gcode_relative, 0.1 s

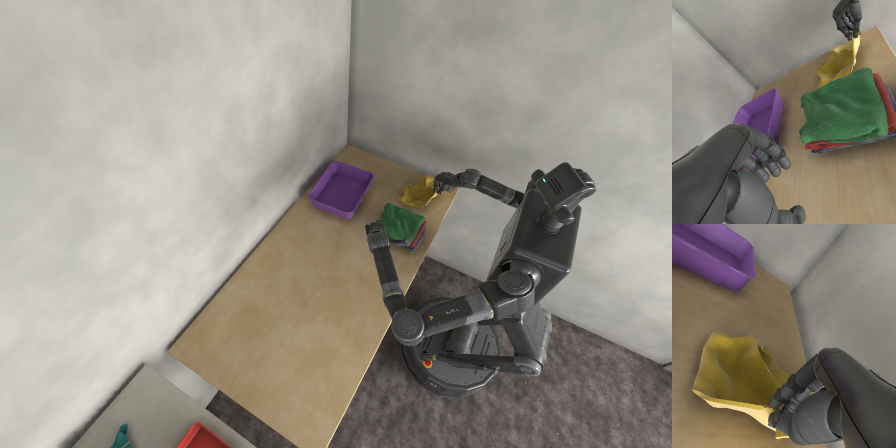R 384 -390 101, 12 -5 -99, 91 -40 13, 0, tips 16 38 125, 23 53 126, 4 53 126, -13 47 122, -28 49 109. L 491 93 203, 6 -13 -99, -42 89 -14, 41, tips 15 -19 124, 21 -75 125, 4 -74 125, -12 -75 122, -28 -77 109. Base. Camera 247 879 1383, 29 -52 -80, -87 -49 0

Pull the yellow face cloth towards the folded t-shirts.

T1 G91 G1 X7.9 Y0.2 Z10.8 A-0.3 B-1.1 C1.3 S0.0
T2 G91 G1 X0.0 Y0.0 Z0.0 A0.0 B0.0 C0.0 S40.9
